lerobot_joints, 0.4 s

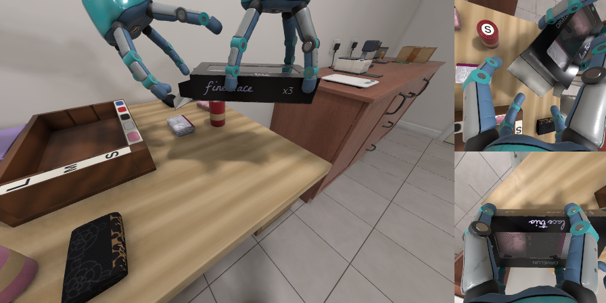R joints 103 35 -87 96 104 -78 35, 432 -45 161, 1 0 -100, 71 70 1, 126, tips 0 -72 122, 72 0 122, 0 72 122, -72 0 122. L joints 80 61 -73 112 -75 54 -28, 432 102 155, 2 -55 -83, -2 -83 55, 105, tips 0 96 106, 63 0 123, 0 -22 123, -63 0 123. Torso joints 410. Base. Camera 163 3 214, 78 3 -62, 4 -100 0
{"right_j1.pos": 103.2, "right_j2.pos": 35.1, "right_j3.pos": -87.4, "right_j4.pos": 96.2, "right_j5.pos": 103.7, "right_j6.pos": -77.5, "right_j7.pos": 34.9, "right_grip.pos": 100, "right_thumb_x.pos": 0.0, "right_thumb_y.pos": -72.2, "right_thumb_z.pos": 122.3, "right_index_x.pos": 72.5, "right_index_y.pos": 0.0, "right_index_z.pos": 122.0, "right_middle_x.pos": 0.0, "right_middle_y.pos": 72.3, "right_middle_z.pos": 122.0, "right_ring_x.pos": -72.3, "right_ring_y.pos": 0.0, "right_ring_z.pos": 122.1, "left_j1.pos": 79.6, "left_j2.pos": 60.7, "left_j3.pos": -73.2, "left_j4.pos": 112.2, "left_j5.pos": -75.1, "left_j6.pos": 54.0, "left_j7.pos": -27.9, "left_grip.pos": 83, "left_thumb_x.pos": 0.0, "left_thumb_y.pos": 96.5, "left_thumb_z.pos": 106.4, "left_index_x.pos": 62.8, "left_index_y.pos": 0.0, "left_index_z.pos": 123.3, "left_middle_x.pos": 0.0, "left_middle_y.pos": -21.9, "left_middle_z.pos": 123.3, "left_ring_x.pos": -63.3, "left_ring_y.pos": 0.0, "left_ring_z.pos": 123.0, "t1.pos": 410.4, "forward.pos": 0.0, "left.pos": 0.0, "turn_left.pos": 0.0}

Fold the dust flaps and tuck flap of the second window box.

{"right_j1.pos": 103.3, "right_j2.pos": 35.1, "right_j3.pos": -87.3, "right_j4.pos": 96.3, "right_j5.pos": 103.8, "right_j6.pos": -77.6, "right_j7.pos": 34.9, "right_grip.pos": 92, "right_thumb_x.pos": -1.0, "right_thumb_y.pos": -56.2, "right_thumb_z.pos": 126.3, "right_index_x.pos": 54.2, "right_index_y.pos": -4.0, "right_index_z.pos": 127.0, "right_middle_x.pos": -3.0, "right_middle_y.pos": 52.4, "right_middle_z.pos": 127.0, "right_ring_x.pos": -53.3, "right_ring_y.pos": -4.0, "right_ring_z.pos": 127.1, "left_j1.pos": 67.8, "left_j2.pos": 61.5, "left_j3.pos": -70.5, "left_j4.pos": 110.6, "left_j5.pos": -68.7, "left_j6.pos": 41.7, "left_j7.pos": -42.5, "left_grip.pos": 83, "left_thumb_x.pos": 0.0, "left_thumb_y.pos": 98.5, "left_thumb_z.pos": 104.6, "left_index_x.pos": 63.7, "left_index_y.pos": 0.0, "left_index_z.pos": 123.7, "left_middle_x.pos": 0.0, "left_middle_y.pos": -21.3, "left_middle_z.pos": 123.2, "left_ring_x.pos": -64.1, "left_ring_y.pos": 0.0, "left_ring_z.pos": 123.5, "t1.pos": 409.2, "forward.pos": 0.0, "left.pos": 0.0, "turn_left.pos": 0.0}
